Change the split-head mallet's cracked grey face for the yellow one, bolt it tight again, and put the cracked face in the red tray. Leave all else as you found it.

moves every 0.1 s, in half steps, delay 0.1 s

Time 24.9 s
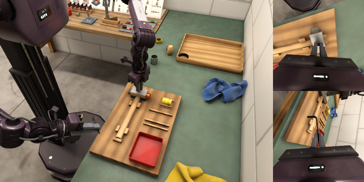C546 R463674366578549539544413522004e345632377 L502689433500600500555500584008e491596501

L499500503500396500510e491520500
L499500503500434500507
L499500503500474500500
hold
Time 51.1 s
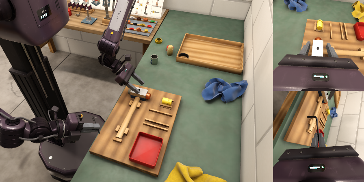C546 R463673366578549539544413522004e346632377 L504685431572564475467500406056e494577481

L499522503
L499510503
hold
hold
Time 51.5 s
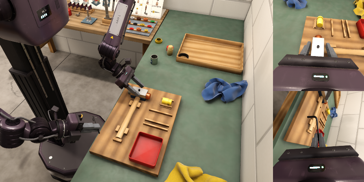C546 R463673366578549539544413522004e346632377 L504690432572564475467500406053e493579479

hold
L498498501500500500460
L498500501500500500460
L499500503500500500460
hold
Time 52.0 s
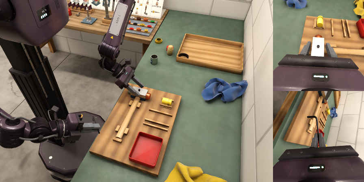C546 R463673366578549539544413522004e346632377 L504690432572565475467500406053e493579479

L498498501500500500490
L498498501500500500490
L498498501498500501490
hold
L498498501500500500500
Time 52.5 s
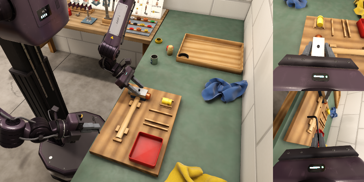C546 R463673366578549539544413522004e346632377 L504690432572565475467500406043e493579479

hold
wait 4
L497496504
L497492504
L499488503
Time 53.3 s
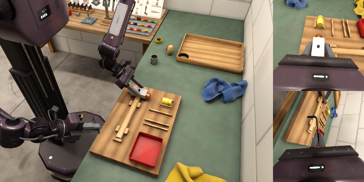C546 R463673366578549539544413522004e346632377 L504690432572565475467500406043e493579479

L500482500
L498476501
L497468504
L499466503
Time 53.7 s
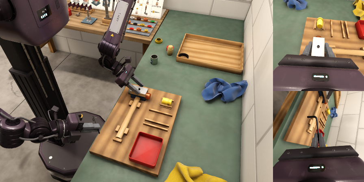C546 R463673366578549539544413522004e346632377 L504687432572565475467500406043e494577481

L499474503
L498484501
L498492501
hold
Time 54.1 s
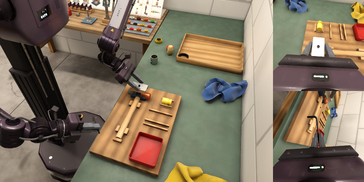C546 R463673366578549539544413522004e346632377 L504682432572565475467500406043e495575484

hold
hold
L488496495
L475496484
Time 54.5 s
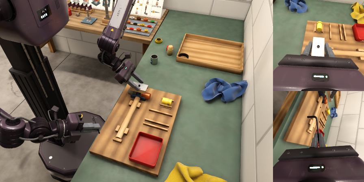C546 R463673366578549539544413522004e346632377 L504681431572565475467500406043e495575484

L457498466
L441498450
L431498439
L428500437e456614494
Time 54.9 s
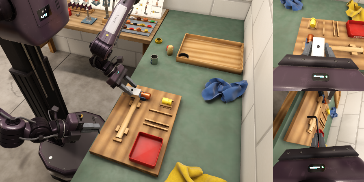C546 R463673366578549539544413522004e346632377 L494681422572565475467500406043e492588485

L433510443e454598491
L447524456e462558475
L469542476e484508457
L489552492
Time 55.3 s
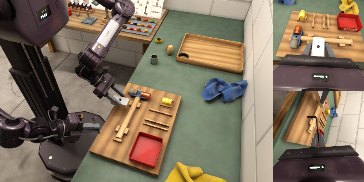C546 R463673366578549539544413522004e346632377 L481686411572565475467500406043e483609482

L500540500
L500524504
L498512505
L499504503500500500515
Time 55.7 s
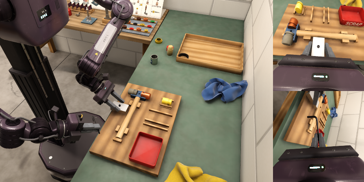C546 R463673366578549539544413522004e346632377 L481695410572565475467500406043e482606474

hold
hold
hold
hold
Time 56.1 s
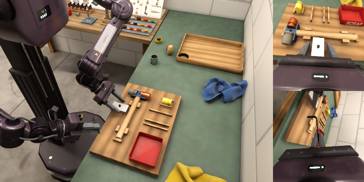C546 R463673366578549539544413522004e346632377 L481695410572565475467500406058e482606474

hold
L499500503
hold
L499490503
L500478504
L502464512
L509454525499500498493
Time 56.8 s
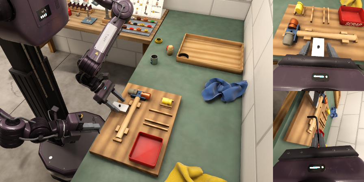C546 R463673366578549539544413522004e346632377 L481693411572565475467500406058e482606475

L523470556
L534492581500500500489
L539502590
L536502585500500500488
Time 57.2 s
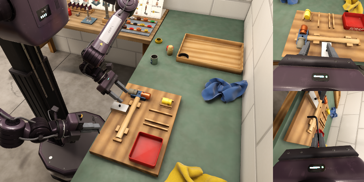C546 R463673366578549539544413522004e346632377 L486687422572565475467500406058e488601485

L526500561
L515500537
L505500518
L502500508
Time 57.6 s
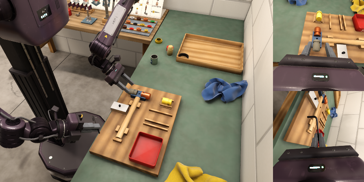C546 R463673366578549539544413522004e346632377 L492687435572565474466500406046e493587486

hold
hold
hold
L498504501
L498510501500500500496
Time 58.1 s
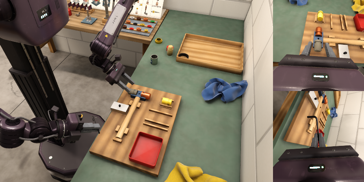C546 R463673366578549539544413522004e346632377 L492688436572565475467500406046e493587486

L497518504
L497526504
L499524503
L499518503
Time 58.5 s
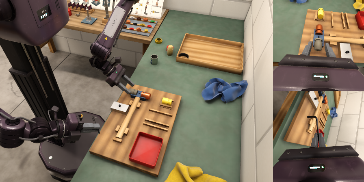C546 R463673366578549539544413522004e346632377 L492692436572565475467500406042e492588482

L497512504
L496506502
hold
hold
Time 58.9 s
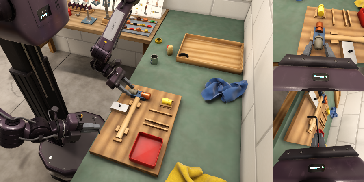C546 R463673366578549539544413522004e346632377 L492695436572565475467500406042e491589480

L499500503500500500460
L499500503500500500460
L499500503499500498460
L498498501499500498462
hold
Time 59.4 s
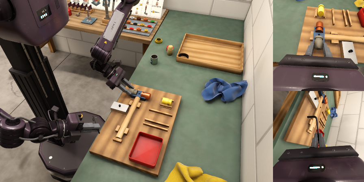C546 R463673366578549539544413522004e346632377 L492695436572564475467500406031e491589480

hold
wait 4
L499494503
L499484503
L499460503
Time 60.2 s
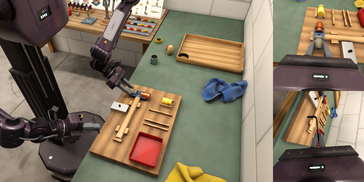C546 R463673366578549539544413522004e346632377 L492694436572564475467501406030e491589480

L501440497
L507436471500506500500
L514444442500514500500e506448477
L518468415500518500500e495438432
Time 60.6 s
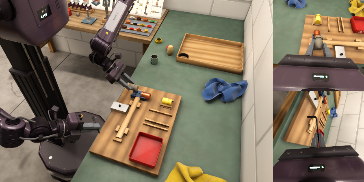C546 R463673366578549539544413522004e346632377 L493682432571565472463500407030e494585487

L520490401500520500500
L522498397500522500500e485452429
L523498399498524501500e489472463
L521498400498524501500e495494482
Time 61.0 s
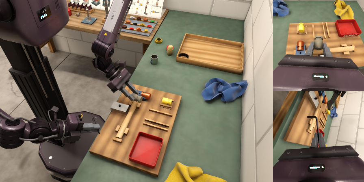C546 R463674365578549539544413522004e346632377 L498680409566565462449501414030e491573472

L522498402498524501500e495510491
L521498400500524500500e494526494
L521498400500524500500e495534496
L520500398498522501500e492544493
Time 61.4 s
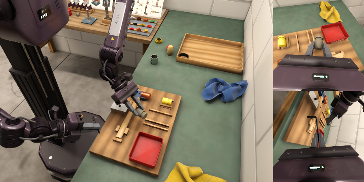C546 R463673366578549539544413522004e346632377 L504680387558565451435501424030e490575469

L523500399497522499500e486548487
L522502402497524499500e479548477
L520508410500522500500e471554472
L516534432500516500500e463568474
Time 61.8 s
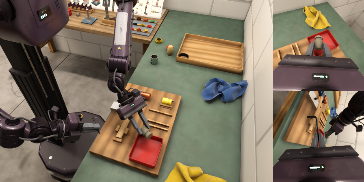C546 R463673366578549539544413522004e346632377 L509680364548565441423500437030e487585466

L509560461498510501500e458578477
L504562486e460570489
L501550502e468556495
L498532508e478538498
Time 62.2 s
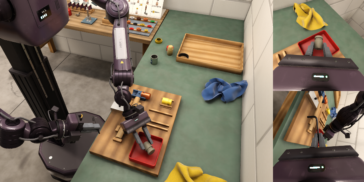C546 R463673366578549539544413522004e346632377 L511692355544565438419500442030e479600461

L498514505500500500516e487522500
L500504504
hold
L500500504
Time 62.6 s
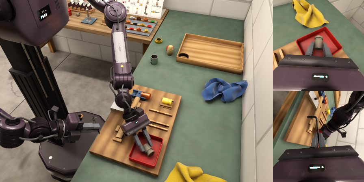C546 R463673366578549539544413522004e346632377 L510695355544565438418500442030e476605461

hold
hold
hold
hold
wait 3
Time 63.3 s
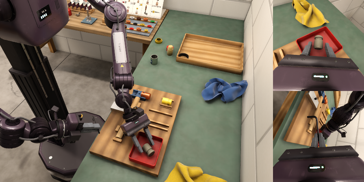C546 R463673366578549539544413522004e346632377 L511695356544565438419500442046e476605461

hold
L497484504
L498468505
L504448516500496500500
L511438533500492500500
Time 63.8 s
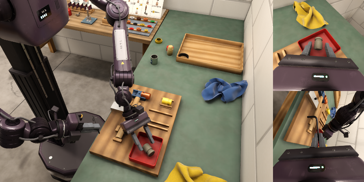C546 R463673366578549539544413522004e346632377 L511691356544565438419500442046e478603463

L525456564500482500500
L535486595501474502500
L540500608501472502500
L541502610500472500500
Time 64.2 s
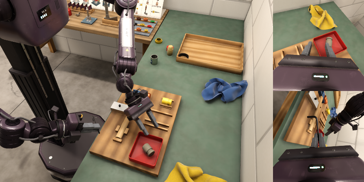C546 R463673366578549539544413522004e346632377 L517684372553565446429500430046e487597475

L540502608501470502500
L540502608501470502500
L540502608503470501500
L539504611503470501500
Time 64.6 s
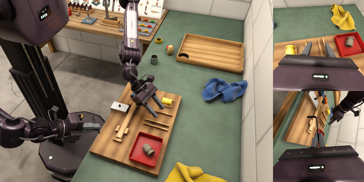C546 R463673366578549539544413522004e346632377 L526684396563566459446500416046e491597491

L537504607500472500500e503494557
L534504597500474500500
L522510566501482502500
L510516536501490502500
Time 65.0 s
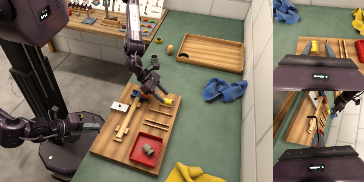C546 R463673366578549539544413522004e346632377 L534685418569567473464500407046e491596504

L503512514
hold
hold
hold
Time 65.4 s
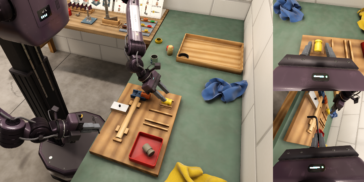C546 R463673366578549539544413522004e346632377 L535688420570567476467500406046e491597506

L498504501
L498510501500500500496
L496518502
L496524502
L497524504
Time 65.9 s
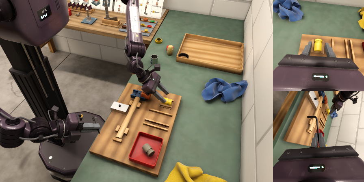C546 R463673366578549539544413522004e346632377 L535690420570568476467500406046e490598505

L497520504
L497512504
L498504501
hold
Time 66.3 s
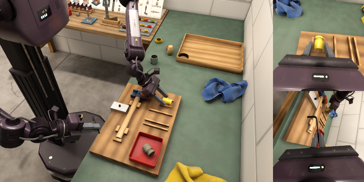C546 R463673366578549539544413522004e346632377 L535695421570568476467500406042e490600503

hold
L499498503499500498460
L499500503499500498460
L499500503500500500460
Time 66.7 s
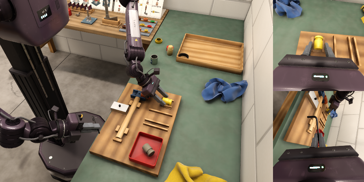C546 R463673366578549539544413522004e346632377 L535695420570567475467500406042e490600503

hold
L499498503500500500466
hold
hold
hold
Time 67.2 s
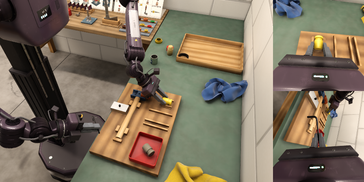C546 R463673366578549539544413522004e346632377 L535695421570567475467500406030e490600503

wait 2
L498490501
L498478501
L498460501
L491450505
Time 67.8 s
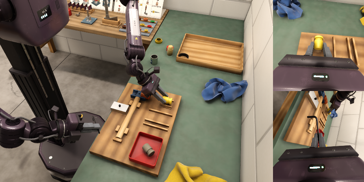C546 R463673366578549539544413522004e346632377 L535692421570567475467500406030e490599504

L466454513
L438466524
L419480532
L411494534
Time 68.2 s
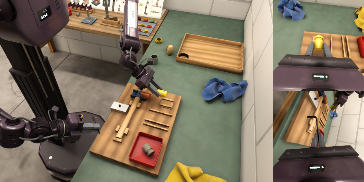C546 R463673366578549539544413522004e346632377 L525683424570567475467500406030e491595511

L409500533
L409500533
L410500535
L413504533
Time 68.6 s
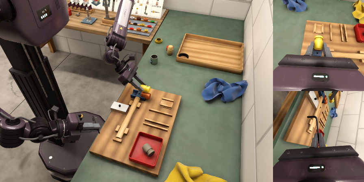C546 R463673366578549539544413522004e346632377 L505683431570567475467500406030e490594514

L433518527
L457532516
L479530507
L493520504
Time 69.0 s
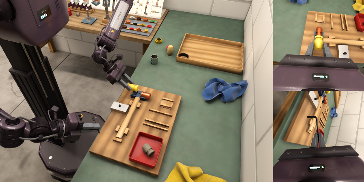C546 R463673366578549539544413522004e346632377 L492688436570567475467500406030e492592508

L499510503
hold
hold
L498502501
L498504501
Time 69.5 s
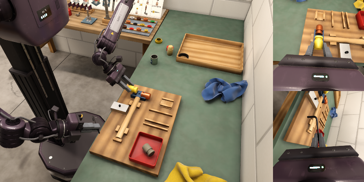C546 R463673366578549539544413522004e346632377 L492690436570567475467500406030e492593505

L499510503
L499514503
L496516502
L496514502
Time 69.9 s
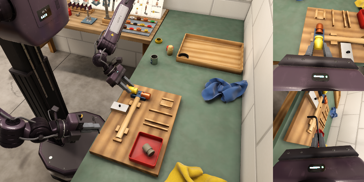C546 R463673366578549539544413522004e346632377 L492692436570567476467500406030e492594504

L498510501
L498506501500500500516
hold
hold
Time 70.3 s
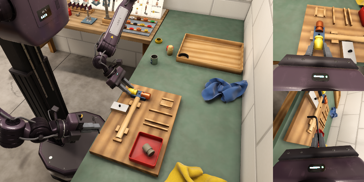C546 R463673366578549539544413522004e346632377 L492695436570567476467500406030e492595502

hold
hold
hold
L501490502
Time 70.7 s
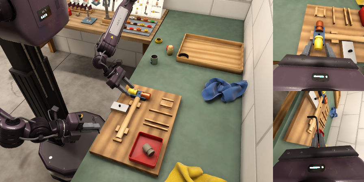C546 R463673366578549539544413522004e346632377 L492695436570567476467500406046e492595502

L500478500
L494462494
L489454483499500498506
L476472451
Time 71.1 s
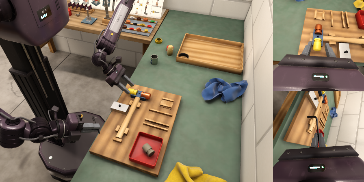C546 R463673366578549539544413522004e346632377 L491689435570567475467500406046e492594505

L464496420498500496510
L459508411
L461508414500500496505
L472504440
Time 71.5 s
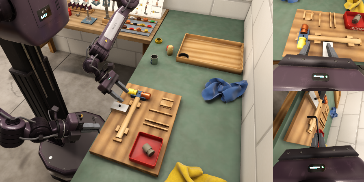C546 R463673366578549539544413522004e346632377 L484688418571566475467500406058e488604499

L481502465
L491502487
L496500497
L498498501
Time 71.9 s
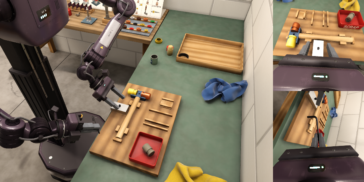C546 R463673366578549539544413522004e346632377 L481689411572565475467501406058e484610492

hold
hold
L499506503498500501497
L499514503497500499496
L498524501499500498500
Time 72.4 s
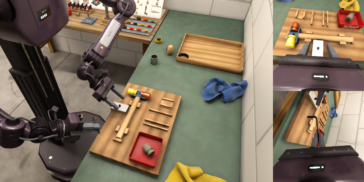C546 R463673366578549539544413522004e346632377 L481689410572565475467500406058e484610491

L499528503
L499520503
L499510503
hold
